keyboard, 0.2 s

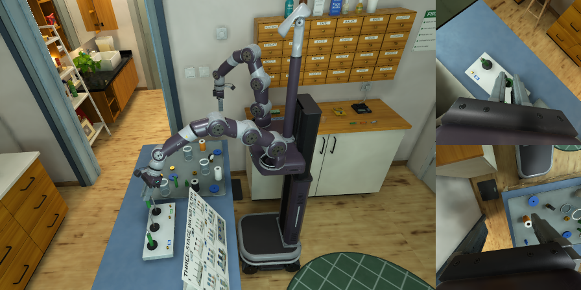R -31 810 1554, 0 100 0, 2 0 -100, 94. L -386 864 812, -41 85 -32, -62 0 79, 17. Base. Camera 1111, -4 59 81, 100 6 0

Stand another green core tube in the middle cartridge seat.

L> a1 f10 s9 q1 x7
